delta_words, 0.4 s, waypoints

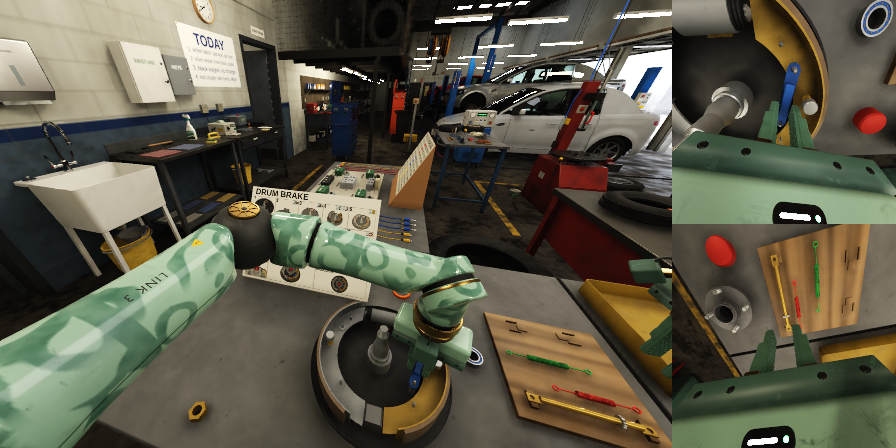R 474 331 178, 1 100 -1, 26 0 97, 24. L 155 440 226, 0 100 0, 86 0 -52, 16. Base. Head 14 31. Camera 1395, 0 51 86, 100 0 0

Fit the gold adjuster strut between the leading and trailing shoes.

R right 0 tipaway 1 L left 14 up 66 away 2 tipaway 0 B500500501
